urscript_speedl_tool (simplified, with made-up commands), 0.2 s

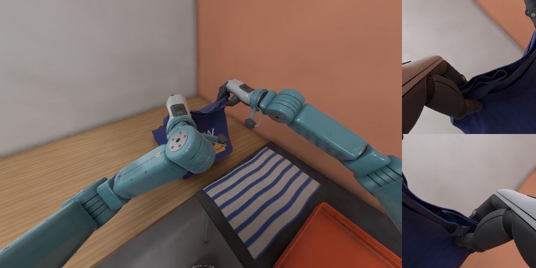R 75 245 462, -43 71 56, -44 -71 56, 3, tips 15 33 126, 21 50 126, 7 52 126. L -77 246 362, -25 71 66, 24 71 -67, 3, tips 16 -33 125, 21 -51 126, 7 -52 126. Base. Head -8 42. Camera 1335, 0 67 74, 100 0 0

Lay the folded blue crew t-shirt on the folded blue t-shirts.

right: speedl(in_tool([-0.003, 0.017, 0.055, 0.11, -0.02, 0.00]), a=5)
right: rq_move(255)
right: set_thumb([0.000, 0.000, 0.000])
right: set_index([0.000, 0.000, 0.000])
right: set_middle([0.000, 0.000, 0.000])
left: speedl(in_tool([-0.012, -0.015, 0.055, -0.08, 0.00, -0.01]), a=5)
left: rq_move(255)
left: set_thumb([0.000, 0.000, 0.000])
left: set_index([0.000, 0.000, 0.000])
left: set_middle([0.000, 0.000, 0.000])
set_base([0.000, 0.000, 0.00])
set_head([0.00, 0.00])
